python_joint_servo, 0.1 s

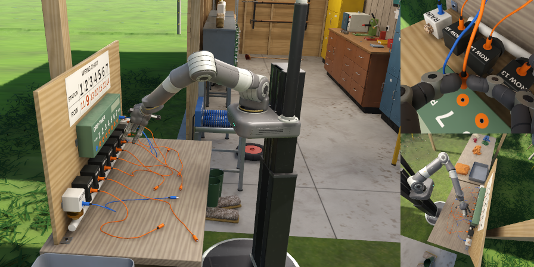R joints -43 64 -60 117 -35 0 -41, 631 -236 261, 38 -70 -61, 15 69 -70, 5, tips 0 -20 159, 30 95 176, 0 9 161, -30 95 176. Torso joints 942. Base. Camera 589 1739 1005, -15 -91 -38, -99 15 3
arm.servo_j([-0.758, 1.119, -1.040, 2.043, -0.609, -0.008, -0.709])
arm.gripper.move(0.005)
arm.move_thumb(0.000, -0.020, 0.159)
arm.move_index(0.030, 0.095, 0.176)
arm.move_middle(0.000, 0.009, 0.161)
arm.move_ring(-0.030, 0.095, 0.176)
torso.move(0.942)
base.move(0.000, 0.000, 0.000)

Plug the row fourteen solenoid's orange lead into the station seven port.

arm.servo_j([-0.639, 0.998, -0.898, 1.928, -0.710, 0.246, -0.842])
arm.gripper.move(0.000)
arm.move_thumb(0.000, -0.006, 0.151)
arm.move_index(0.030, 0.094, 0.176)
arm.move_middle(0.000, -0.012, 0.147)
arm.move_ring(-0.030, 0.094, 0.176)
